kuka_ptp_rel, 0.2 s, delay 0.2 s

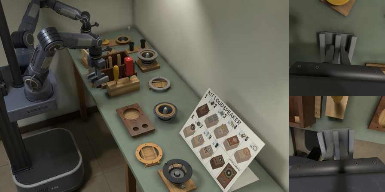R joints 37 18 48 114 142 -63 15, 388 -230 982, 0 0 -100, 27 -96 0, 13. L joints 47 52 47 89 115 -64 31, 502 344 834, 0 0 -100, 14 -99 0, 16. Torso joints 514. Base. Camera -44 -1750 2109, 33 70 -63, 90 -43 0

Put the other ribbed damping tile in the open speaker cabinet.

R: GRIP(9.7)
L: PTP_REL {A1 0.10, A2 -0.08, A3 0.01, A4 0.11, A5 0.05, A6 0.01, A7 -0.02}
L: GRIP(9.6)
